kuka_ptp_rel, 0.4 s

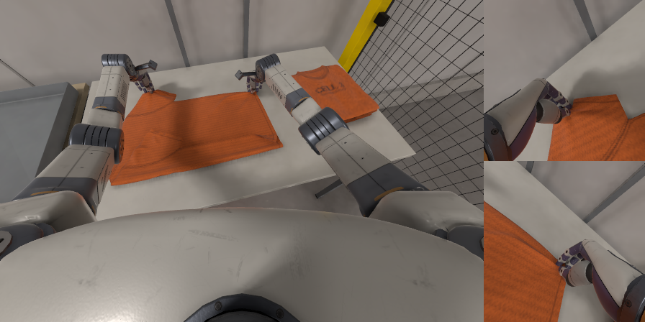R joints 61 0 -43 37 29 -51 13, 776 -50 842, 4 1 -100, 97 25 4, 0, tips 17 48 121, 28 55 125, 4 53 124, -12 50 122, -28 52 109. L joints 56 25 -18 40 24 -55 7, 765 435 860, 4 2 -100, -97 -25 -5, 0, tips 14 -42 125, 22 -51 126, 2 -50 125, -13 -47 122, -27 -49 109. Torso joints 702. Base. Head 0 63. Camera 113 0 1393, 45 0 -89, 0 -100 0

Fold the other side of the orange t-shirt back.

R: PTP_REL {A1 -1.62, A2 2.12, A3 0.08, A4 6.12, A5 -0.93, A6 -1.93, A7 1.98}
L: PTP_REL {A1 -3.54, A2 2.53, A3 0.96, A4 11.48, A5 -0.24, A6 -6.06, A7 3.17}
L: GRIP(0.2)
